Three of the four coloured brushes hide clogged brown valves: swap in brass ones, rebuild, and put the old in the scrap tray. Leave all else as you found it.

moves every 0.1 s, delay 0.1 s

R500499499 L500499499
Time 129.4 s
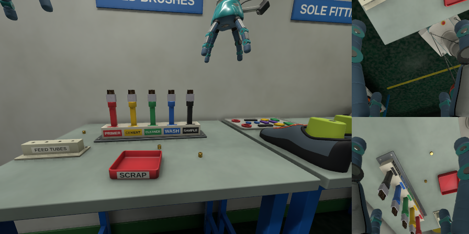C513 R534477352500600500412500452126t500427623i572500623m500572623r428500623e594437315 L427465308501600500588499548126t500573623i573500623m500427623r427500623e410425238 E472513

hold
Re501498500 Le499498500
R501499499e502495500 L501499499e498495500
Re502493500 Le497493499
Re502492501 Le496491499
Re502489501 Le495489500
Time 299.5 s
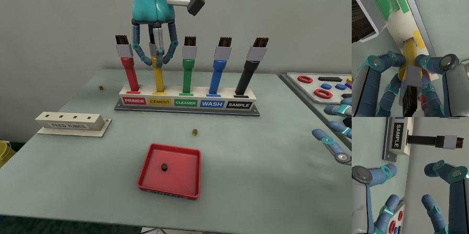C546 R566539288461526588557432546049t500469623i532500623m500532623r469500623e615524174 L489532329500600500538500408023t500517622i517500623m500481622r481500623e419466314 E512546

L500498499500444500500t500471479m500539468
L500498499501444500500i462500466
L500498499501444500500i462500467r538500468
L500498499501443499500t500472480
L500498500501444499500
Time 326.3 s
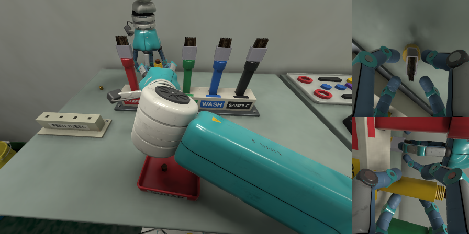C546 R488542328485526595567431529035t500476624i526500623m500525624r473500623e559537243 L479551355500600501499499600041t500527623i527500623m500472623r473500623e422479313 E512546

Rt500500499i495500500m500499499r504500500 L502456495500519500500
Ri495500500m500500499r504500500 L502457493500518500500
Ri495500500r504500500 L503458490499518500500
Ri495500500r505500500 L505459487499519500500
Ri500500499r505500500 L508465480500518500500
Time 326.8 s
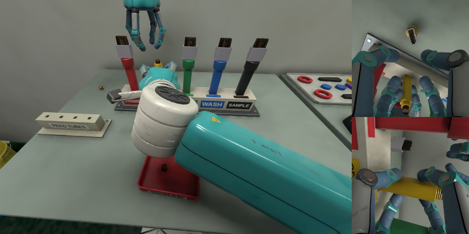C546 R488542328485526595567432529035t500476623i520500624m500525623r478500623e559537243 L480528351500600500534500594041t500527623i527500623m500472623r473500623e419467314 E512546

Rt500508497i488500495m500488496r510500496 L510472473500518500500
Rt500521490i472500482m500471485r526500484 L513485467500518500500
Rt500530481i460500468m500460471r538500469 L514498464500518500500
R500498499t500528482i462500470m500464474r536500471 L513511467500518500500
Rt500528482i462500469m500464473r538500469 L511522473499517500500
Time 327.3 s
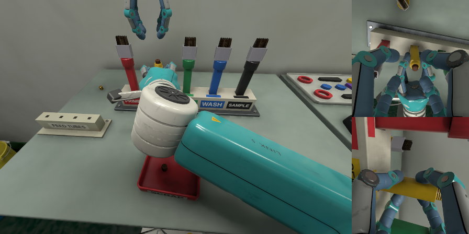C546 R488542328485526595567432529028t500479622i518500622m500521622r481500623e559537243 L486520335500600501564499577041t500527623i527500623m500472623r473500623e417461314 E512546

R500498499500500500500t500529480i461500466m500463471r539500466 L507525482499513500500
L503521492
Rt500526483i464500471m500466475r536500471 L501512497
Rt500522488i468500478m500471482r532500478 L500504499
Rt500520489i470500480m500473484r530500480
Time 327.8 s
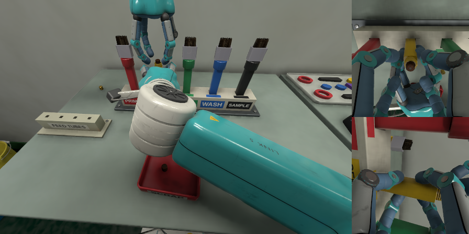C546 R488542328486526595567432529027t500480622i518500622m500521622r481500623e559537243 L489530329500600500575500567041t500527623i527500623m500472623r473500623e419466314 E512546

Rr531500479
Li499500500m500502499
Rt500518490i473500483m500475486r527500482 L500500499t500496500i495500500m500506499r504500500
R500500498t500517491i475500485m500478488r525500484 L500503498m500505500
Rt500515492i477499486m500479489r524499485 L500505497i495500500m500504500r504500500
Rt500514493i478499487m500480490r523499487 L500504498t500496500i495500500m500504500r505500500
Rt500516492i476499486m500478489r524499485 Lt500496500i495500500m500505500
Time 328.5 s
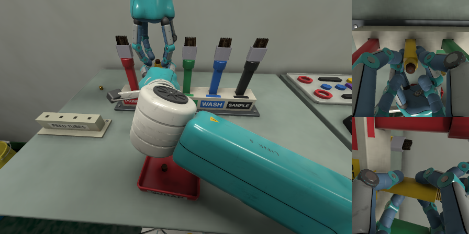C546 R488542328486526596567432528028t500479622i518500623m500521622r481500623e559537243 L489532329500600500574500567033t500523623i523500623m500477623r476500623e419467314 E512546

Rt500518491i473499484m500476487r527499483 Li495500500r505500500
Rt500519490i471499482m500474485r529499481 Lt500496500i495500500m500505500r505500500
Ri472499482m500475486r528499482 Lt500496500i495500500m500505500r505500500
Ri473499483r528499482 Li495500500m500505500r505500500
Lt500496501i495500500m500505500r505500500
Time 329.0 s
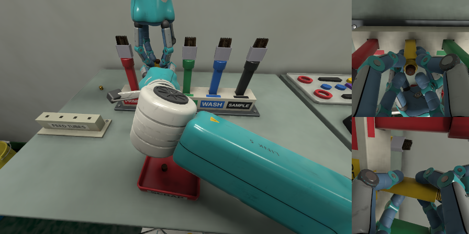C546 R488542328486526596567431528028t500479622i518500623m500521622r481500623e559537243 L489533329500600500574500567021t500518623i516500623m500483623r482500623e419468314 E512546

Lt500496501i494500500m500505500r505500500
Rt500518490i473499483r527499482 Lt500496500i494500500m500505500r505500500
Lt500494500i499500500m500500499r501500500
Lt500495497i491500495m500508496r508500496
Lt500488492i480500487m500519488r519500488
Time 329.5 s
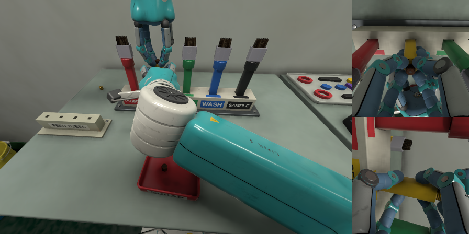C546 R488542328486526596567431528028t500479622i518500623m500521622r481500622e559537243 L489532329500600500574500567013t500513624i513500625m500486624r486500624e419468314 E512546

Rt500518491i473499484m500476487r527499483 Lt500482487i471500479m500528481r528500480
Lt500488493i479500487m500519489r519500488
Lt500490494i480500487m500520488r519500488
Ri473499484r527499483 Lt500489494i479500486m500521487r520500487
Ri473499484r527499483 L500500499500506500500t500488493i478500485m500522486r522500486
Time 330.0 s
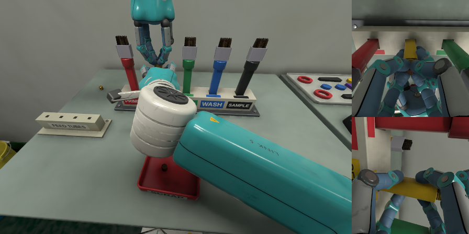C546 R488542328486526596567431528028t500479622i518500623m500521622r481500623e559537243 L489532329500600500574500567005t500508621i509500622m500490622r490500622e419468314 E512546

Ri473499483r527499482 L500499499500516500500t500488492i477500483m500523484r523500484
Ri473499483r527499482 L500498499500530500500t500487491i476500482m500524483
Ri473499483r527499482 L500498499500544500500t500486490i475500481m500525482r524500482
R500500499i473499483r527499482 L500497499500551500500t500484489i474500480m500526481r526500481
Ri473499483r527499482 L500496499500554501500i473500479m500527480r527500480
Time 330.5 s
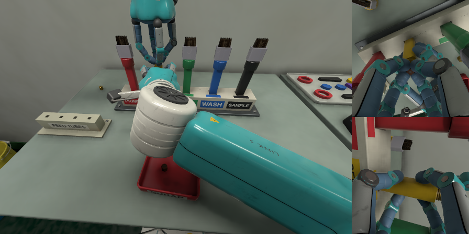C546 R488542328486526596567432528028t500479622i518500623m500521622r481500622e559537243 L489532329500600500598500522006t500509621i509500622m500490622r489500622e419467314 E512546

Ri473498483r527498482 L500496499500549501500t500483488i472500478m500528479r528500479
Ri473498483r527498482 L500495499499540500500
Ri473498483r527498482 L500495499500514500500
Ri473498483r527498482 L500495499500481500500
Ri473498483r527498482 L500495499500459499500e499496500
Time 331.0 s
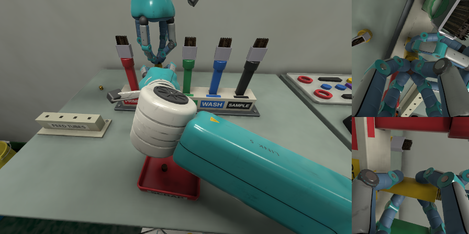C546 R488542328486526596567431528028t500479622i518500623m500521622r481500622e559537243 L489531329500600500594500466005t500509621i509500622m500490622r490500622e419467314 E512546

Ri473498484r527498482 L499496499501451499500t500485491i476500483m500524483r523500483
Ri473498484r527498482 L499497499501450500500t500488493i480500487m500520487r519500487
Ri473498484r527498482 L500497499500452500500t500486491i477500484m500523484r522500484
Ri473498484r527498482 L500495499500459500500t500484489i474500481m500525482r525500482
Ri473498484r527498482 L500493499500472500500t500482488i472500479m500528479r527500479
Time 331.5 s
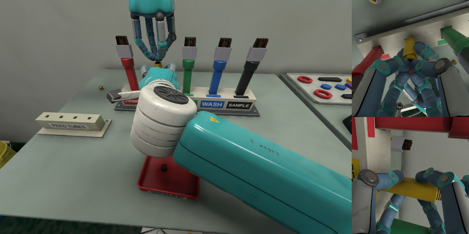C546 R488542328486526596567431528028t500479622i518500623m500521622r481500622e559537243 L489530329500600500587500550006t500509621i509500622m500490622r490500622e419466314 E512546

Ri473498484r527498482 L500490499501484500500t500485490i476500483m500524483r523500483
Ri473498484r527498482 L500486499t500488493i480500487m500520487r519500488
Ri473498484r527498482 L500488499500499500500
Ri473498484r527498482 L500494500
Ri473498484r527498482
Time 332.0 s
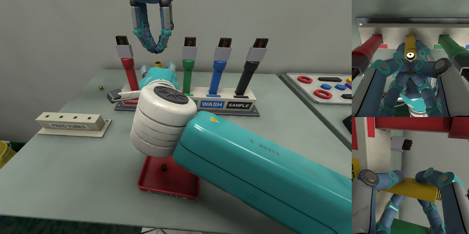C546 R488542328486526596567431528028t500479622i518500623m500521622r481500622e559537243 L489525329500600500575500567006t500509622i509500622m500490622r490500622e418463314 E512546

Ri473498484r527498482 L500498499
Rt500517491i475498485m500478488r526498483
Rt500508496i487499494m500489495r514499493 L501499495t500489493i482501489m500517489r517501489
Rt500499500i500500501m500500501r499500500 L502499490t500491495i484501491m500516491r515501491
R502499492t500498500i501500500m500501500r498500500 L503499486t500492495i486501492m500514492r514501492
R504496483t500497500i502500500m500502500r497500500 L504499485i486501492m500513492r513501492
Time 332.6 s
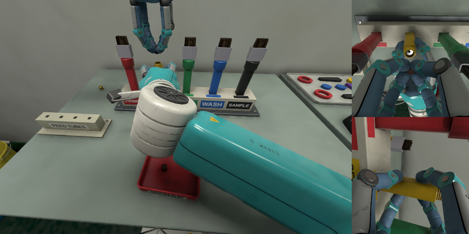C546 R488543328486526596567431529030t500478622i519500623m500522622r480500623e559537243 L489525327500600500575500566006t500509622i509500622m500490622r490500622e419463314 E512546

R509494473500496500500t500497500i503500499m500503499r496500500 L505499483i487501492r512501493
R515492465501491500500t500493500i510500499m500508500r490500500e536508485 L506499478500501500500t500493496i487501493m500512493r512501494
R525492465501488500500m500507500e551504486 L506500475i488501493r512501493
R535493470500487500500t500495500e560499486 L507501474500501500500i488501494r511501494
R542495479500488500500e563492487 L509503467500502500500i488501494m500512494r511501494
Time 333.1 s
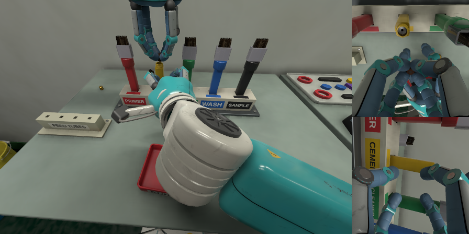C546 R495540314475526593563431536044t500471623i527500623m500529623r472500623e574540236 L492525317500600500575500566007t500510621i509500622m500490622r489500622e420463314 E512546

R546497487500490500500e562486488 L512506457500503500500
R547498492500494500500e555483486 L513510452500503500500
R548498494500497500500e548482482 L513514450500503500500i488501493r511501494
R547499495e542481480 L512521453500502500500
R544499496e537481480 L511528457500502500500i488501493r511501494
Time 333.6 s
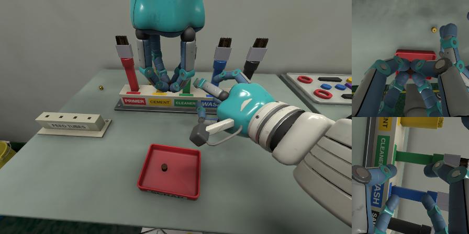C546 R519539306461526588557431546049t500469623i531500623m500531623r469500623e605533228 L499530294500600500578500562007t500510621i510500623m500489623r489500622e430466315 E512546

R537499496e529483482 L508536466500503500500i489501493r511501494
R527498497e520487486 L505541476500503500500i489501493r511501494
R515499498e511492491 L503538486i489501494m500511494r511501495
R506499499e504497496 L501531493500501500500i489501494r511501495
Re501500499 L500518498i489501494r511501494
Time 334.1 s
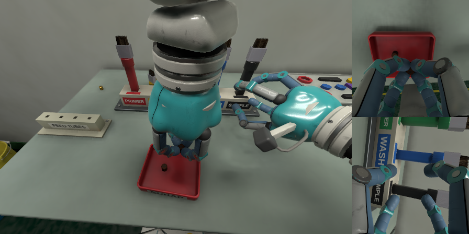C546 R536539305461526588557432546049t500469623i531500623m500531623r469500623e619525220 L503550278500600500581500559007t500510621i510500622m500489623r489500622e441480313 E512546

L500506500i489501494r511501494
Li489501494r511501494
Li489501494r511501494
Li489501494r511501494
L499503499i489502494r511502494
L499511499i489502494r511502494
